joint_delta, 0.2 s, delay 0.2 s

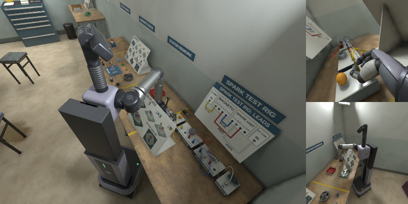R joints 102 14 -6 102 109 72 74, 286 -426 73, 9 -93 -36, -99 -10 2, 0, tips 16 31 90, 16 46 90, 5 36 57, -8 34 51. Torso joints 833. Base. Camera -432 -428 986, 66 19 -73, 30 -95 3

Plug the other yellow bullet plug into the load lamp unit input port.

R482501505482501497498500t499502500i500499500m500500500r500501499 B500500500
